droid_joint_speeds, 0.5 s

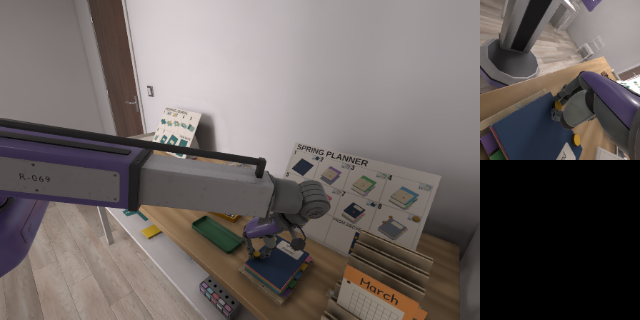R joints 24 79 227 20 -112 -157, 611 -190 55, 6 9 -99, -68 73 2, 13, tips 16 33 121, 24 61 123, 6 62 123, -8 30 72, -16 31 62. Torso joints 693. Base. Camera 345 -559 517, 46 80 -38, 87 -49 1

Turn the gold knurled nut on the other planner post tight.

[0.09, -0.01, -0.046, 0.29, 0.26, 0.55, 1.00, 0.000, 0.000, 0.000, 0.000, 0.000, 0.000, 0.000, 0.000, 0.000, 0.000, -0.001, -0.009, -0.002, 0.003, -0.006, 0.000, 0.000, 0.000, 0.000]
